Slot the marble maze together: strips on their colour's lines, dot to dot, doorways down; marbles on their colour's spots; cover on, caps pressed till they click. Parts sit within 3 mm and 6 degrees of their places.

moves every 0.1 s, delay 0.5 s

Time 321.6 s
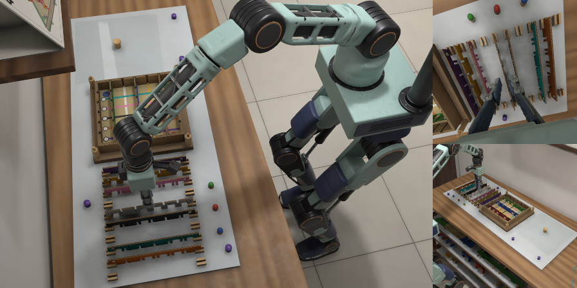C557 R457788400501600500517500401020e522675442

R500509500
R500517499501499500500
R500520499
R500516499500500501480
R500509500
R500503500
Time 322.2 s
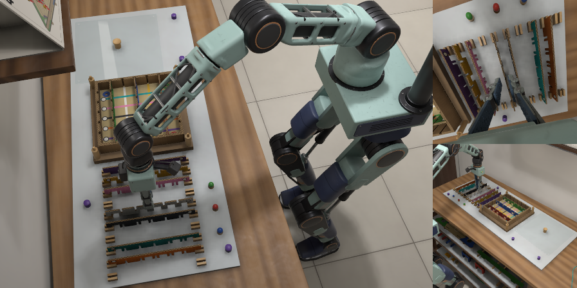C557 R457788400500600499517499401020e522675442

hold
hold
hold
hold
hold
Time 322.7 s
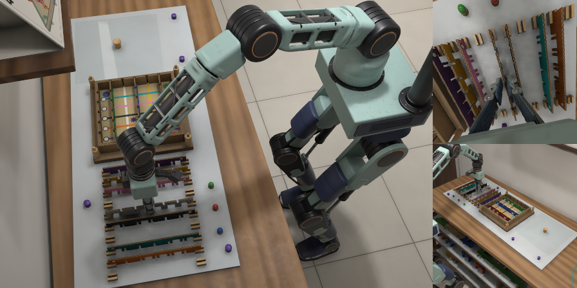C557 R457796400500600500517500402009e520680440

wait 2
R500498500
R500486500
R500472500
R500462501
R500460505500502499500
R496464517500510499500
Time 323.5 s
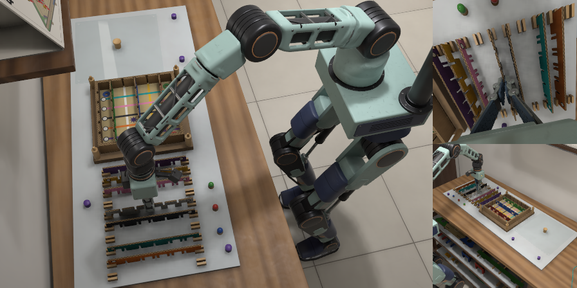C557 R457796400500600500517500402003e520680440

R491472531500519499500
R485484544500526500500
R483495552500530500500
R483500556500533500500
R483500557500533500500
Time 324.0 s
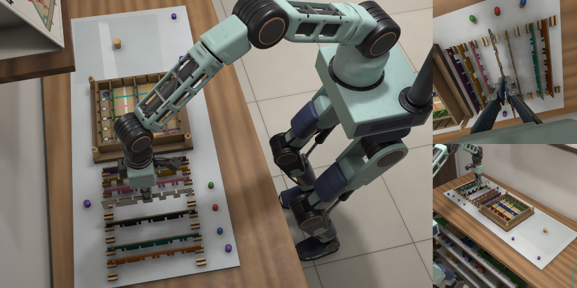C557 R457781400499600500516500401003e524671443

R483500555500532500500
R482500555500532500500e492503522
R482500555500532500500
R483500555500533500500
R484500554500533500500
